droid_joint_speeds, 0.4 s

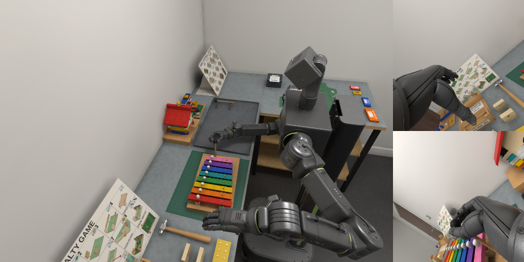R joints -3 20 -17 105 119 -35 2, 448 -37 942, -6 97 22, 100 6 1, 18, tips 13 23 105, 18 54 106, 3 53 105, -8 34 56, -18 33 50. L joints 105 128 -69 112 109 -69 -15, 280 553 1179, 35 0 -94, -94 0 -35, 81, tips 13 10 103, 18 -89 104, 3 -90 105, -11 -90 102, -24 -88 86. Torso joints 719. Base. Camera 210 885 1845, 26 -71 -66, -95 -30 -7

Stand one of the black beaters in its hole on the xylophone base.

[-0.01, -0.01, 0.00, -0.02, 0.01, -0.02, -0.03, 0.95, 0.000, 0.000, 0.000, 0.000, 0.000, 0.000, 0.000, 0.000, 0.000, 0.000, 0.000, 0.000, 0.000, 0.000, 0.000, 0.00, 0.00, 0.00, 0.00, 0.00, 0.00, 0.00, 0.00, 0.000, 0.000, 0.000, 0.000, 0.000, 0.000, 0.000, 0.000, 0.000, 0.000, 0.000, 0.000, 0.000, 0.000, 0.000, 0.000, 0.000, 0.000, 0.000]
